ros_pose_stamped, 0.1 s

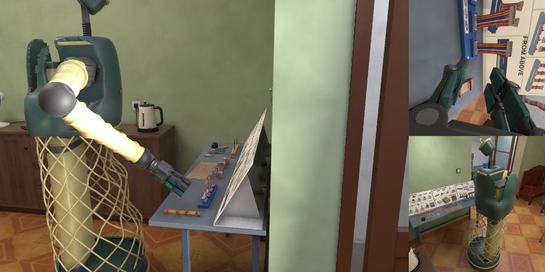R 567 -413 96, 80 -9 -60, 52 -40 76, 39. Base. Camera 745 -1822 675, -5 97 -24, 100 5 -2
pose: {position: {x: 0.5670, y: -0.4134, z: 0.0961}, orientation: {x: 0.759, y: 0.471, z: 0.351, w: 0.280}}
gripper: {position: 0.0393}
base: {forward: 0.0000, left: 0.0000, turn_left: 0.000}

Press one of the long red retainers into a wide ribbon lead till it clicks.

pose: {position: {x: 0.5552, y: -0.4190, z: 0.0959}, orientation: {x: 0.715, y: 0.579, z: 0.272, w: 0.282}}
